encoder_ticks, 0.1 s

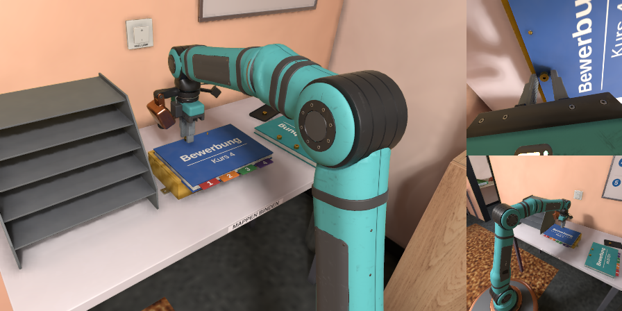R joints 15 13 92 0 74 -96, 762 -187 97, 0 0 -100, -99 16 0, 26. Base. Camera 60 382 641, 56 -62 -56, -70 -70 8
2218,2201,3097,2047,2890,956,26,0,0,2048

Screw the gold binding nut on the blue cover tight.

2219,2201,3097,2049,2891,506,26,0,0,2048
